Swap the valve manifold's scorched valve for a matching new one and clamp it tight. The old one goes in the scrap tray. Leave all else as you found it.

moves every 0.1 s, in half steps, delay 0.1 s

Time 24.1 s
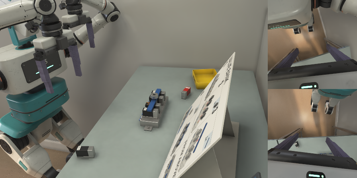C529 R432588436500600500550500587128e362535412 L433586513500600500550500587128e464554572

hold
B504500495
B513500482
B525499465
B536498450
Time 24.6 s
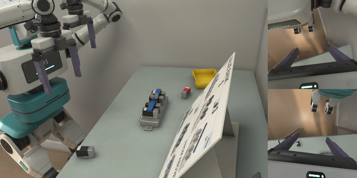C529 R432588429500600500555500584128e361535409 L437586507500600500555500584128e471554563

R501502496 B544498439
L501500496 B547498434
R498500499 B546497436
B541497443
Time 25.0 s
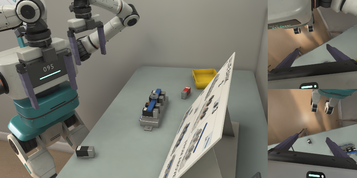C529 R431589408500600500568500573128e358535402 L449586483500600500568500574128e489554538

L499500502 B533498454
B522499469
R501498503 B509500486
R502498504 L499498504
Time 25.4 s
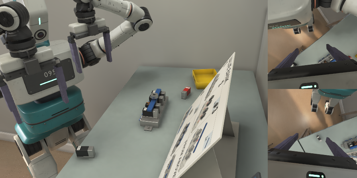C529 R428589391500600501577500564128e354535394 L455586464500600501576500564128e504554509

hold
hold
R499502497
hold
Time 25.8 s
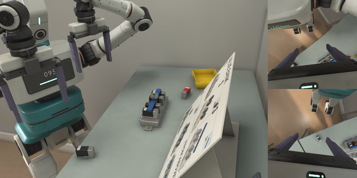C529 R428588392500600500576500565128e354535394 L455586465500600500576500565128e504554510

hold
hold
R489500502 L509502497500514500460e501502506
R472500506 L519506493500534500460e505504510
R445500512 L534512489500562500460e509510515
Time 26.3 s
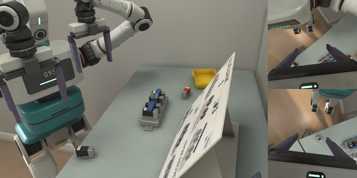C529 R427589393500600500576500565128e353535394 L456586465500600500579500561128e504554510

R422500516 L547516483500584500460e511514519
R414500518 L556518479500598500460e511516519
R419500519 L559520479498604499462e511518517
R438500514 L561520480498606499500e510518514
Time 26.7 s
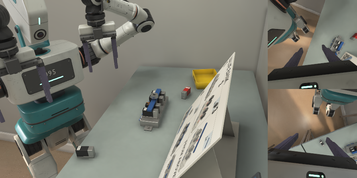C529 R410589396501600500576500565128e334537393 L467590461499600500600501498086e507558515

R461498508 L561520480499606497500e510516511
R482500502 L562520478499606497500e509516508
L559520479498608499500e508516505
R500500500 L559520479498608499500e507516504
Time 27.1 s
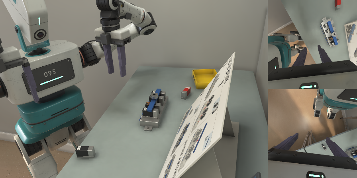C529 R403588398500600500576500565128e329538393 L478594457500600500575501434050e508561516

L559520479498606499500e506516502
L559520479499606497500e507516497
L559518479499606497500e507516497
L561520480498606499500e506516494
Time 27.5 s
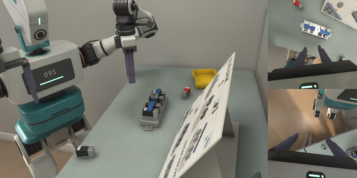C529 R403588398500600500576500565128e329538393 L491598452499600500504500400050e510565517

L559520479498606499500e504514493
L557520478498604499500e497494501
L554518480498596499500e491474506
L540510486498572499500e492480505
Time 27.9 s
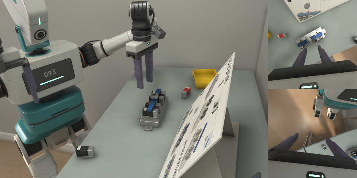C529 R403589398500600500576500565128e329538393 L504603448499600501432500427050e510566515

L525506490498546496500e498496499
L512504496499522497500
hold
hold
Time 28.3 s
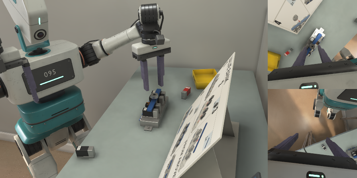C529 R403588398500600500576500565128e329538393 L511605445500600500409500458050e510564515

hold
hold
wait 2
L500514500
L501528503
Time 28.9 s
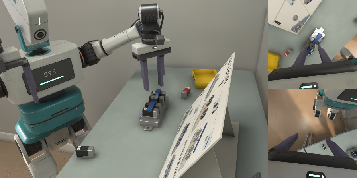C529 R403588398500600500576500565128e329538393 L510605445500600500410500457050e510565516

L501532503
L501530503
L500530500
L500530500
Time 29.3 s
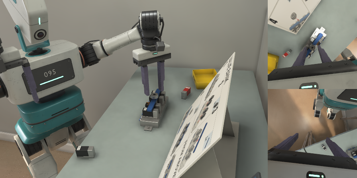C529 R403588398500600500576500565128e329538393 L511611446500600500410500457050e511567517

L500524500
L500516500
hold
hold
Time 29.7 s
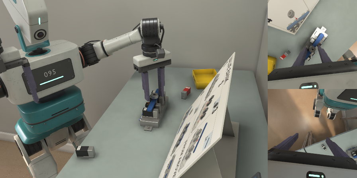C529 R403588398500600500576500565128e329538393 L511616446500600500410500457050e512570518

L500500500498502499460
L500500500498502499460
L500500500500500500460
hold
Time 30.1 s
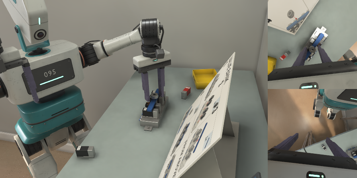C529 R403588398500600500576500565128e329538393 L511616446501600500409500458050e512570518

L500500500500500500460
L500500500500500500471
hold
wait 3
L500500500500450500500e498492503
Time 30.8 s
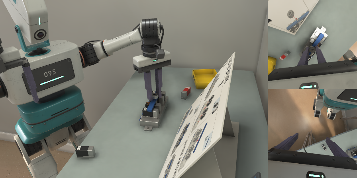C529 R403588398500600500576500565128e329538393 L511616446500600500409500458028e512570518

L500500500499400502500
L500500500499382502500e495486504
L500500500499382502500
L500500500499382502500e495486504
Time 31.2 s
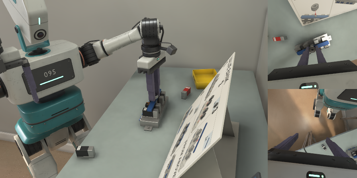C529 R402589398500600500576500565128e329538393 L510616446501600500458500409028e511568519

L500500500499382502500
L500500500499382502500
L500500500499380502500e496488507
L500500500499380502500
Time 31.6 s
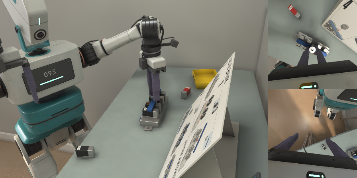C529 R403588398500600500576500565128e329538393 L510616446500600500554500416028e510565519

L500500500499382502500e494484506
L500500500499382502500
L500500500500382500500
L500500500500382500500e493486503
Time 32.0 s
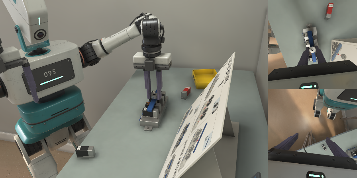C529 R403588398500600500576500565128e329538393 L511616446500600500599500490028e509562520

L500500500500380500500
L500500500499380502500e492484505
L500500500499382502500
L500500500499382502500
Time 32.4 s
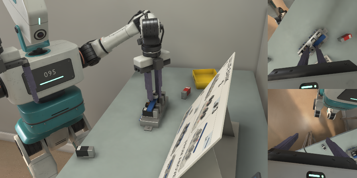C529 R402588398500600500576500565128e329538393 L511616446500600500577500563028e508559520

L500500500499382502500e491482503
L500500500499382502500
L500500500499380502500
L500500500499380502500e489480502
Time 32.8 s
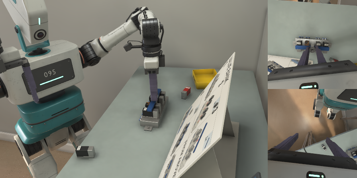C529 R402588398500600500576500565128e329538393 L511616446501600500499500600028e506556521

L500500500499382502500
L500500500499382502500
L500500500499390502515e488480504
L500500500500432500500
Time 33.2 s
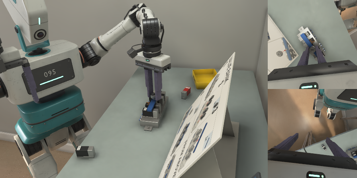C529 R403588398500600500576500565128e329538393 L511616446500600500416500555028e503550521

L500500500500476500500
hold
hold
hold
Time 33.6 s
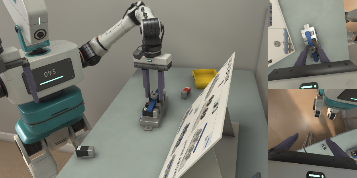C529 R403588398500600500576500565128e329538393 L511616446500600500411500545043e502550521

L500500500500508500500
L500500500498550499500
L500500500498594499500
L500500500501614498500e511518498
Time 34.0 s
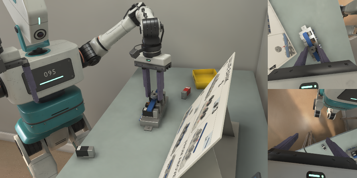C529 R403588398500600500576500565128e329538393 L511616446500600499433501574043e504552521

L500500500501618498500
L500500500500618500500e508516498
L500500500500618500500
L500500500501618498500
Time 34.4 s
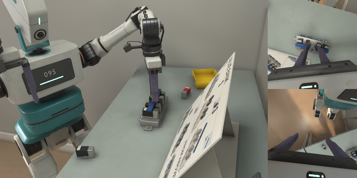C529 R403588398500600500576500565128e329538393 L511616446500600499516501599043e506556521

L500500500501620498500e509516497
L500500500500620500500
L500500500500618500500e507514497
L500502500501618498500
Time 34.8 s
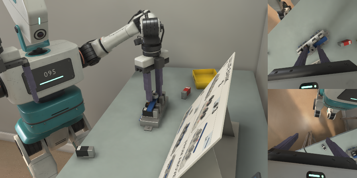C529 R403588398500600500576500565128e329538393 L510616446500600499581501558043e508559521

L500500500499618497500e506512499
L500500500500618500500
L500500500500618500500
L500500500501618498500e506512499
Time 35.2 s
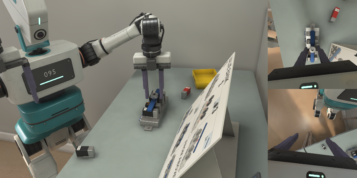C529 R403588398500600500576500565128e329538393 L510616446500600500596500473043e509562520

L502500501499618497500
L500500500500618500500e503510499
L500502500500618500500
L498500499499620497500
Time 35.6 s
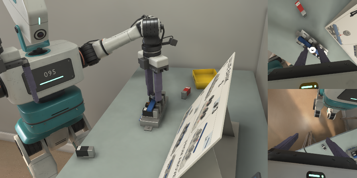C529 R403589398500600500576500565128e329538393 L511616446500600500529500404043e510566519

L500500500499620497500e504508498
L500500500500618500500
L500500500500618500500
L500500500500618500500e503510495
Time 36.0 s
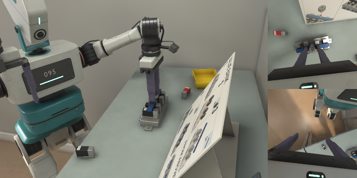C529 R403588398500600500576500565128e329538393 L510616446500600499453499412043e511568519

L500500500501610498460
L500500500500568500460
L500500500500524500460
hold
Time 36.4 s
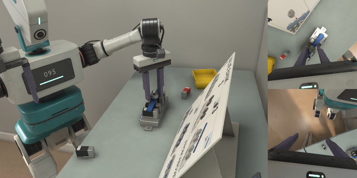C529 R403588398500600500576500565128e329538393 L510616446500600500410500457037e512570518

L500500500500500500470
hold
L500500500500492500500
L500500500500450500500e497490505
L500500500500406500500
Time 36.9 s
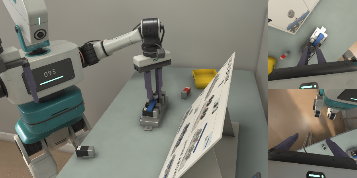C529 R403588398500600500576500565128e329538393 L510616446500600500410500456029e512570518

L500500500500386500500
L500500500500382500500e496488502
L500500500500382500500
L500500500499382502500e495486504
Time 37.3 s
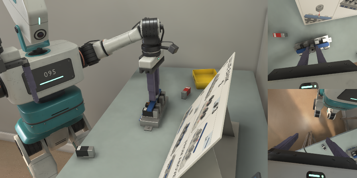C529 R403588398500600500576500565128e329538393 L510616446500600500479500402029e511567519

L500500500499380502500
L500500500499380502500
L500500500500382500500e495486504
L500500500500382500500
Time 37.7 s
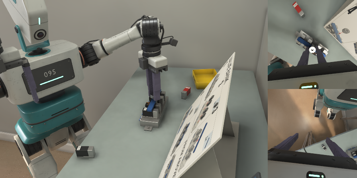C529 R403588398500600500576500565128e329538393 L511616446500600500563500423029e510564520

L500500500499382502500e493484503
L500500500499382502500
L500500500499380502500
L500500500501380503500e493484503
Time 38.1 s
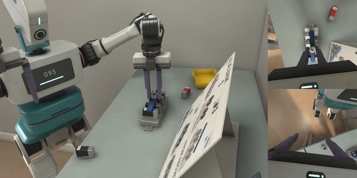C529 R403589398500600500576500565128e329538393 L511616446500600499599500489029e509562520

L500500500501382503500
L500500500499382502500
L500500500499382502500e491482503
L500500500499382502500
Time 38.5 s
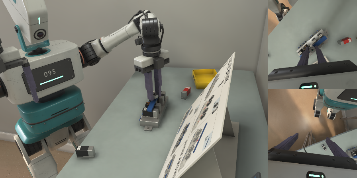C529 R403588398500600500576500565128e329538393 L511616446501600500562500579029e507557521

L500500500499380502500
L500500500499380502500e489482502
L500500500499382502500
L500500500499382502500
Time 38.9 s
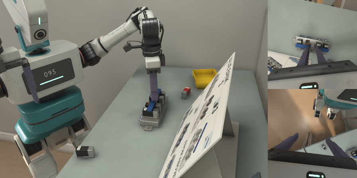C529 R403589398500600500576500565128e329538393 L511616446500600500488500599029e505555521

L500500500499382502500e488478504
L500500500499390502514
L500500500500430500500
hold
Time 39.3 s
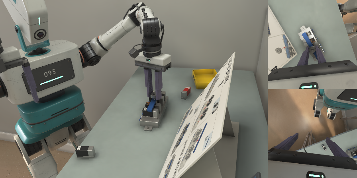C529 R402588398500600500576500565128e329538393 L511616446500600500413500549029e503550521

hold
L500498500500500500500
hold
hold
hold
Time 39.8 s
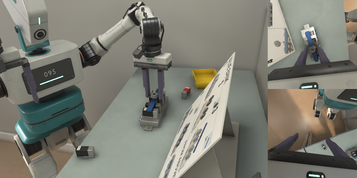C529 R403588398500600500576500565128e329538393 L511616446500600500411500545043e503550521

L500500500500550500500
L500500500498600499500e511516502
L500502500498618499500
L500500500500618500500
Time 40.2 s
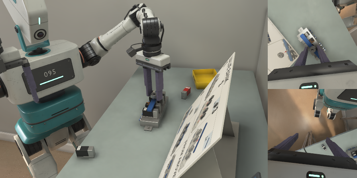C529 R403588398500600500576500565128e329538393 L511616446500600499442501581043e504552521

L500502500501618498500e509516497
L500500500501618498500
L499498502501618498500
L500502500500618500500e508516498
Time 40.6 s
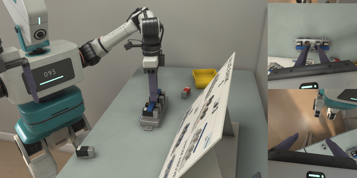C529 R402588398500600500576500565128e329538393 L510615446500600500527500596043e506556521

L500502500500620500500
L500500500500620500500
L500500500501618498500e505512496
L500500500501618498500
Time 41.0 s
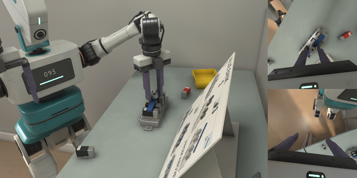C529 R403589398500600500576500565128e329538393 L511616446500600500596500529043e508561520

L500500500499618497500
L502500501500618500500e506512499
L500500500500618500500
L498500499501618498500
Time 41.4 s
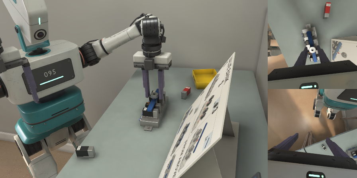C529 R403588398500600500576500565128e329538393 L511616446500600500588500453043e509563520

L500502500501618498500e504510498
L501500498500618500500
L500498500500618500500
L500500500498618499500e503510502
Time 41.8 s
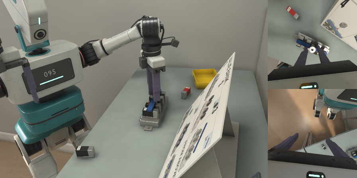C529 R403588398500600500576500565128e329538393 L510616446500600500518500402043e510566519

L500500500498620499500
L500500500500620500500
L500502500501618498500e503510495
L500500500500610500460
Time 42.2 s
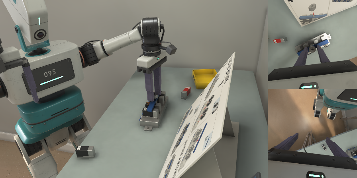C529 R403588398500600500576500565128e329538393 L511616446500600500434500425043e511569518

L500498500500568500460
L500500500500524500460
L500500500
hold
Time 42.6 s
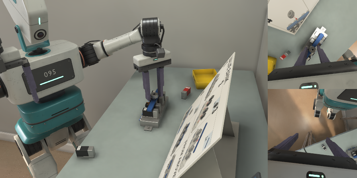C529 R403588398500600500576500565128e329538393 L510616446500600500409500458032e512570518

L500500500500500500490
L500500500500492500490
L500500500500450500490e497490505
L500500500500406500500
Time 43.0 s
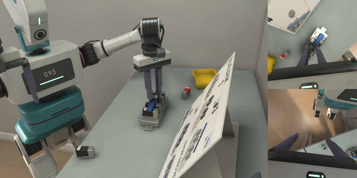C529 R403588398500600500576500565128e329538393 L510616446500600500413500452029e512570518

L500500500500386500500
L500500500500382500500e497488505
L500500500499380502500
L500500500499380502500e495486504
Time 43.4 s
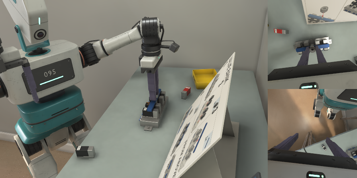C529 R403588398500600500576500565128e329538393 L510616446500600500479500402029e511567519

L500500500499382502500
L500500500500382500500
L500500500500382500500e495486504
L500500500499382502500
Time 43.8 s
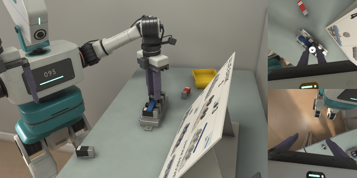C529 R403588398500600500576500565128e329538393 L510615446500600500563500422029e510565519

L500500500499380502500e494486506
L500500500499380502500
L500500500500382500500e493484503
L500500500500382500500
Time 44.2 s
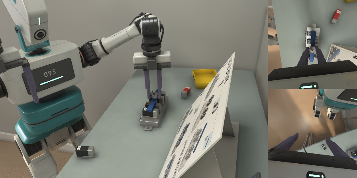C529 R403589398500600500576500565128e329538393 L511615446500600500600500501029e509562520

L500500500499382502500e492484505
L500500500499382502500
L500500500499380502500
L500500500499380502500e491484503
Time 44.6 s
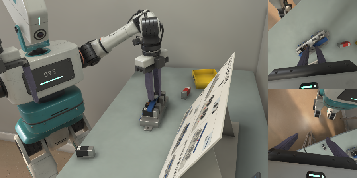C529 R403588398500600500576500565128e329538393 L511615446501600500552500585029e507558520

L500500500499382502500
L500500500499382502500e491482503
L500500500499382502500
L500500500499382502500e488480504
